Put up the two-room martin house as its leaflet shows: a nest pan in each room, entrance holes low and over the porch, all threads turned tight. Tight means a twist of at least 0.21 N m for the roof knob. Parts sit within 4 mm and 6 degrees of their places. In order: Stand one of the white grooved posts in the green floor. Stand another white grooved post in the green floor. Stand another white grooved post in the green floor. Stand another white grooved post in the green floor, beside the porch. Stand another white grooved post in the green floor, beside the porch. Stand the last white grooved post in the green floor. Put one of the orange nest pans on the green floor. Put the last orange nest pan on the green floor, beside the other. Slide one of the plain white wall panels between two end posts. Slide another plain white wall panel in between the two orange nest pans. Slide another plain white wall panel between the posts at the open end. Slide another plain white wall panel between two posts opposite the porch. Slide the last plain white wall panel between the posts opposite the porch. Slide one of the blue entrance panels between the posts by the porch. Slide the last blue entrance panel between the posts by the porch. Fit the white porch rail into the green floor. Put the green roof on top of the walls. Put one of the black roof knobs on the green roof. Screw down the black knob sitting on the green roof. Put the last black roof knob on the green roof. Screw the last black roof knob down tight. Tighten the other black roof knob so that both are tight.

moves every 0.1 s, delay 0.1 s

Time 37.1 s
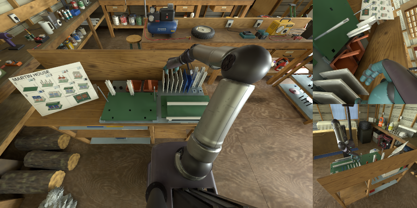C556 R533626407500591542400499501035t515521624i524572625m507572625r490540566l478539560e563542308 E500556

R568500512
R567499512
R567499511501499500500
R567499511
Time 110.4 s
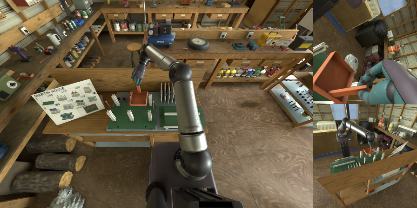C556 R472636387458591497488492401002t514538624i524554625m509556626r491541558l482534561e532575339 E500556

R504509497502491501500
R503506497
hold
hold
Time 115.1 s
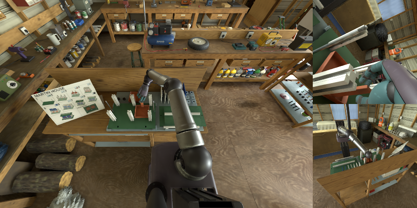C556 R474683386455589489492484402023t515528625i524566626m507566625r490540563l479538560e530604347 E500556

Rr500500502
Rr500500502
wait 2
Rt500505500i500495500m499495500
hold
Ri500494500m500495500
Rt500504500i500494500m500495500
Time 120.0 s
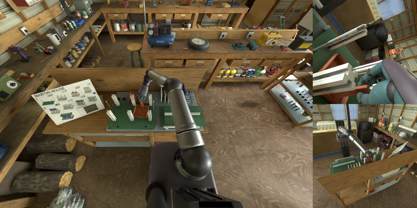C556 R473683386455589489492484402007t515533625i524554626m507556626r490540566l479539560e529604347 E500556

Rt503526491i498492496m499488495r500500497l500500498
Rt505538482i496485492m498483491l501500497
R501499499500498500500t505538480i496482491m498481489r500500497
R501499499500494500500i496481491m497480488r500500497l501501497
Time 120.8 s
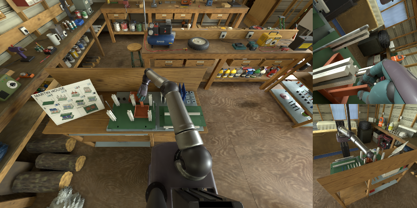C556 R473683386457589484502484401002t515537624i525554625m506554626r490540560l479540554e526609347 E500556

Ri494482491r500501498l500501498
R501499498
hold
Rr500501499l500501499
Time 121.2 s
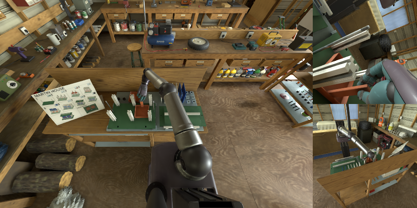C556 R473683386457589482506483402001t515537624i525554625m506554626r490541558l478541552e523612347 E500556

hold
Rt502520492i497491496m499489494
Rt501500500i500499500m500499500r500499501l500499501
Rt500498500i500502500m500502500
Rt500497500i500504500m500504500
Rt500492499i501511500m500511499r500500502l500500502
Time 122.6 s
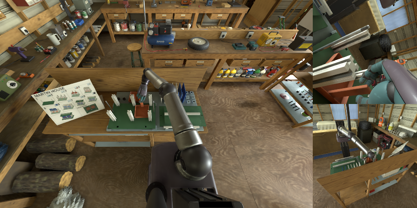C556 R473683386457589482506483402024t515527624i524566625m506566625r490540566l479539559e523612347 E500556

hold
R501489499t500503500i500499500m500499500
R501478499t501513497i499494499m500494498r500500498l500500499
R502468499t500504499i500498499m500498499r499500500l500499500
R502464498t501512496i499493498m500493498r500500498l500500498
R502457498t500499500i500499500m500500501r500500501l500500501
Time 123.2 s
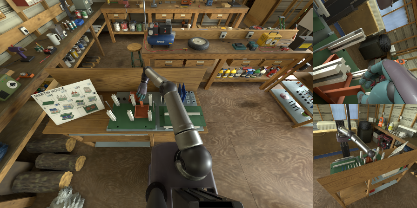C556 R473678386457589483506484402012t516535623i523562624m506562624r490540565l479539559e524608347 E500556

R501450498t501508498i500496499m500496499r500500498l500501499
R501443498t499491503i501505502m500503502r500500501l500500501
R501441498t499492502i501503501m500503501
R502447498t499492502e507480497
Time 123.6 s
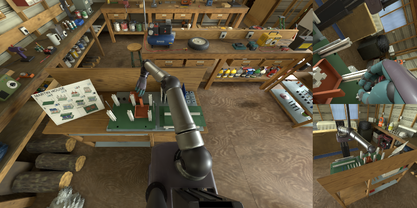C556 R473662386457589483506484402006t516539622i523560624m506560624r490540565l478539558e526597346 E500556

R502457499501501500500e513489501
R502474499e513497502
R502487499
hold
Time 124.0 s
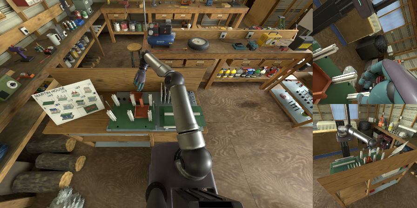C556 R473646387457589484505485401017t515531624i524562625m506563625r490540566l478539559e530591345 E500556

hold
hold
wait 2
B500504500
B500514500
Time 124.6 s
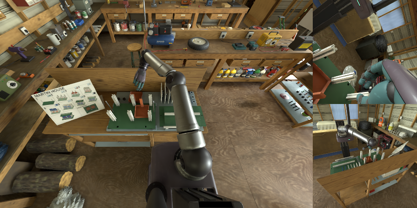C556 R473645386457589484505484401017t515531624i524562625m506563625r490540566l478539559e530591345 E500556

B499529501
B499543501
B499551501
B499552501
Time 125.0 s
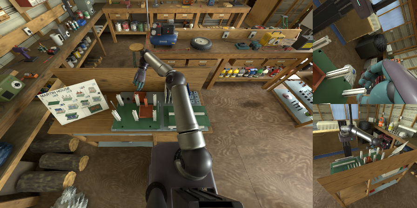C556 R472645386457589484505484401017t515531624i524562625m506563625r490540566l478539559e532591345 E500556

B499546501
B499536500
B500521500
hold
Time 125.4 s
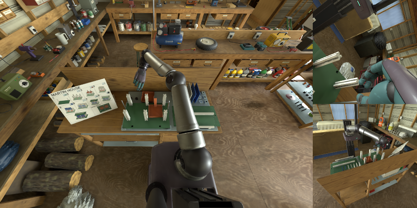C556 R474646386458589484505484401017t515531624i524562625m506563625r490540566l478539559e533590345 E500556

hold
hold
hold
hold
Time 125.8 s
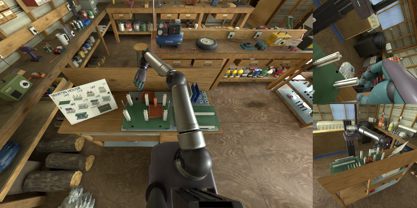C556 R473645387457589484505484401017t515531624i524562625m506563625r490540566l478539559e530591345 E500556

hold
hold
hold
hold
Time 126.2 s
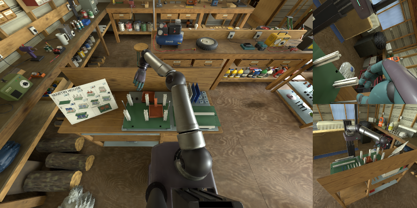C556 R473646386457589484505484401017t515531624i524562625m506563625r490540566l478539559e531591345 E500556

R501500498500501499500
R501501498500502496500
R502502498500504493500
R502503498500505489500
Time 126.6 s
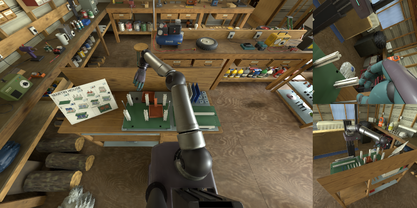C556 R473646386459590484503484401017t515531624i524562625m506563625r490540566l478539559e530591345 E500556

R503504497500508486500
R503505497501510482500
R504505497502512479500
R505506497502514477500
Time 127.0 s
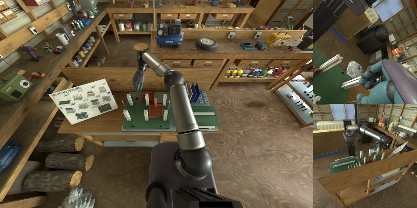C556 R474648386472595487493484401017t515531624i524562625m506563625r490540566l478539559e528589344 E500556

R506506498503517474500e492496497
R506506498504519472500
R507505498506522470500
R507504498507524469500
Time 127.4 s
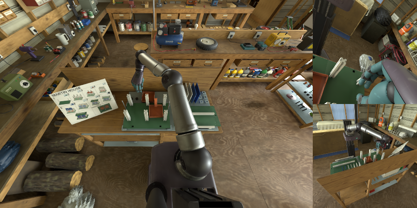C556 R477651386504600493468495406017t515531624i524562625m506563625r490540566l478539559e526587343 E500556

R508503498509526468500e488491493
R508502499511528468500e488492493
R508500499513530468500e488491493
R508499500515532469500e487490491
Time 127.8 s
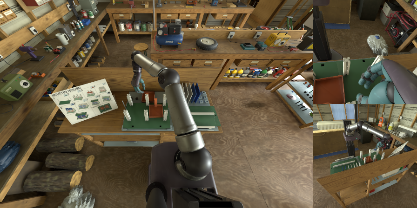C556 R480652386536593496445518418017t515531624i524563625m506563625r490540566l478539559e521583340 E500556

R507498500517533470500e486489490
R506497501520534471500e486488489
R505497502522535473500e486488489
R505496503524536475500e487488489
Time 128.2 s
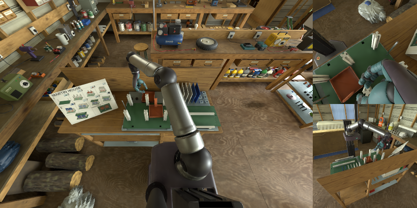C556 R484651386566575492432554450017t515531624i524563625m506563625r490540566l478539559e517579337 E500556

R504495505526536478500e487489488
R504495506528536480500e488489488
R503494507529535483500e488488487
R503493508530534486500e488488488
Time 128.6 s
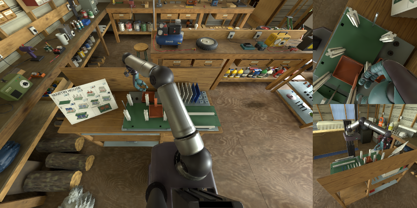C556 R486649388579557478443582506017t515531624i524563625m506563625r490540566l478539559e513575333 E500556

R502492510530532488500e488489487
R502492511531531491500e489490488
R501491512531529493500e490490488
R501491513530527495500e491491488
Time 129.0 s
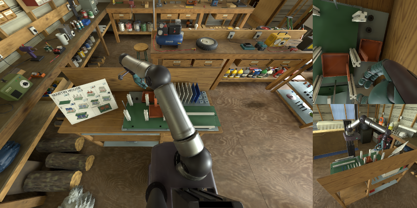C556 R486646392576556467467577554017t515531624i524563625m506563625r490540566l478539559e509570329 E500556

R501490513529525497500e491492489
R501490513528522499500e492492490
R501489513526520500500e493493490
R500488512525518502500e494493491
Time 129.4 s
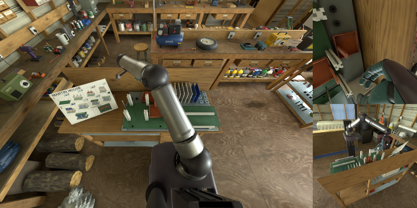C556 R486644397568565466490554583017t515531624i524563625m506563625r490540566l478539559e506567325 E500556

R501489511522516502500e494494492
R500490510520514503500e495495493
R501490509518512503500e495496494
R500492508515510503500e496497494
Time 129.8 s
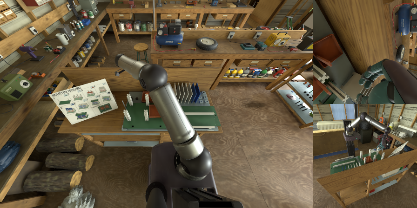C556 R485641401560575472507530595017t515531624i524563625m506563625r490540566l478539559e505564322 E500556

R501493506513508502500e497498496
R501494505510505502500e497499497
R501495503507503501500e498500498
R501496501504502501500
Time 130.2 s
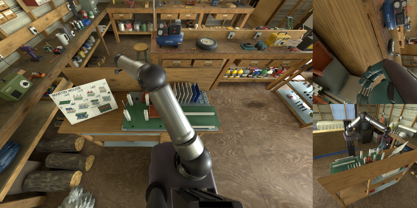C556 R485639404556580478515516598017t515531624i524563625m506563625r490540566l478539559e504563320 E500556

hold
hold
hold
R501510498
R502522498
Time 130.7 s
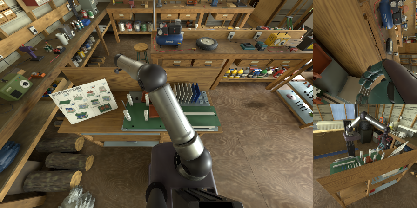C556 R485638405555581479516514598017t515531624i524563625m506563625r490540566l478539559e504562319 E500556

R502539498
R501549499
R501557499
R501559499
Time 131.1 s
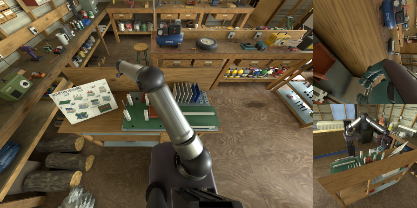C556 R485647405555581479516514598017t515531624i524563625m506563625r490540566l478539559e502566321 E500556

R502556498500500500500
R502551498
R501541499
R501530499
